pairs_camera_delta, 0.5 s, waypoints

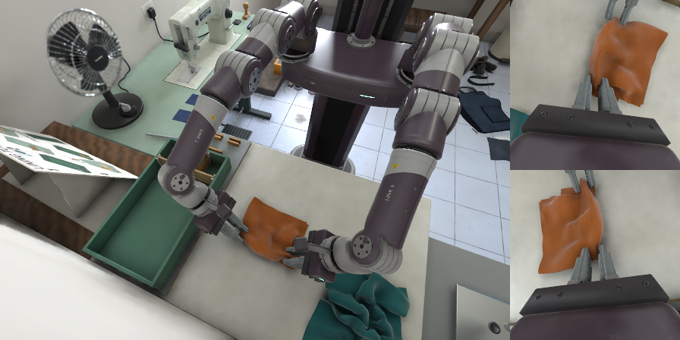R -40 162 643, 57 65 51, -44 76 -48, 18. L 88 211 605, -53 32 79, 29 -80 52, 18. Base. Camera 657, -4 -54 -84

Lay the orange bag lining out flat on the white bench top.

R: position x=-12 y=+21 z=-16 rotation rx=+0.0 ry=+5.3 rz=+8.7 grip=+14 | L: position x=-11 y=+21 z=-17 rotation rx=-0.9 ry=-5.8 rz=-8.8 grip=+14 | base forward=+0 left=+0 turn_left=+0.0
